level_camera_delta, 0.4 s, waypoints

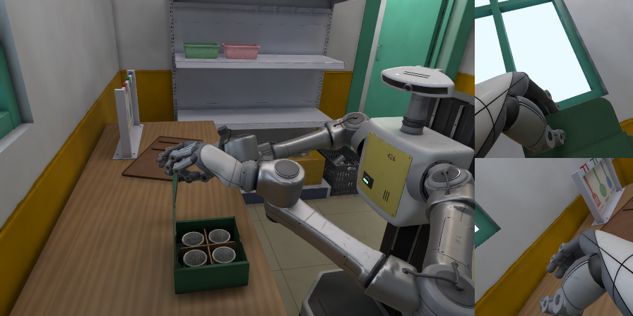R -190 420 827, -79 35 -51, -54 0 84, 37, tips 14 24 135, 26 77 135, 7 77 135, -11 43 72. L -118 331 620, -81 53 26, 57 81 11, 12, tips 16 -36 134, 26 -65 137, 7 -62 135, -11 -44 71. Base. Camera 619, 2 43 90, 100 -4 0

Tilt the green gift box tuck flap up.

R500500500t500499500i500500500m500499500r500500499 L517513505494501535498t500501499i500501498m500506500r500500500 B500500500
